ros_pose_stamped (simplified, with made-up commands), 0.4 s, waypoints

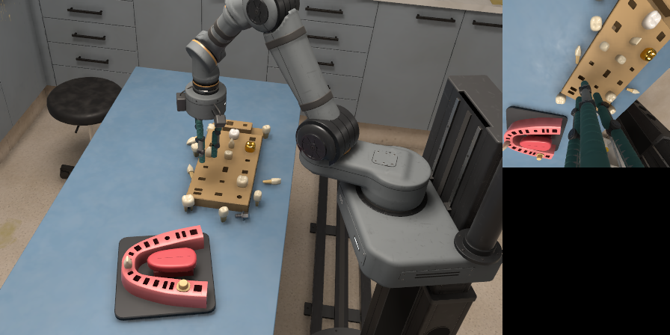R 443 -305 972, 0 0 -100, -47 -88 -1, 29. Base. Camera 505 818 1869, -13 -76 -64, -99 12 5
pose: {position: {x: 0.4428, y: -0.3055, z: 0.9725}, orientation: {x: -0.970, y: 0.243, z: -0.001, w: 0.003}}
gripper: {position: 0.0287}
base: {forward: 0.0000, left: 0.0000, turn_left: 0.000}

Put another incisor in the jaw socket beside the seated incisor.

pose: {position: {x: 0.3619, y: -0.4394, z: 0.9331}, orientation: {x: -0.977, y: 0.215, z: -0.001, w: -0.001}}
